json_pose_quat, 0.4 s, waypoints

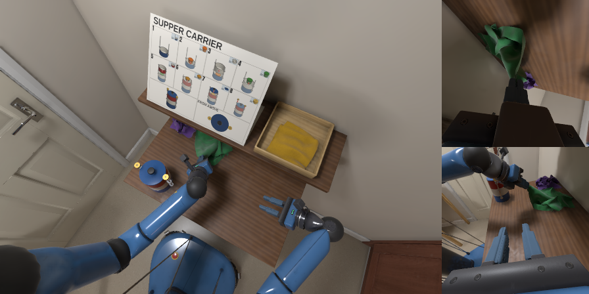R 487 -150 225, 1 89 -46, 100 -1 0, 27. L 553 162 142, 66 32 -68, -68 64 -36, 2. Base. Camera 293 -51 1037, 36 17 -92, 47 -88 2
{"right": {"position": [0.487, -0.150, 0.225], "rotation": [0.368, -0.606, -0.601, -0.369], "gripper": 0.027}, "left": {"position": [0.553, 0.162, 0.142], "rotation": [0.397, -0.424, 0.814, -0.012], "gripper": 0.002}, "base": [0.000, 0.000, 0.000]}

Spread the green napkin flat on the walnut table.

{"right": {"rotation": [0.365, -0.606, -0.603, -0.369]}, "left": {"position": [0.531, 0.132, 0.179], "rotation": [0.373, -0.491, 0.783, -0.080], "gripper": 0.003}, "base": [0.000, 0.001, 0.000]}
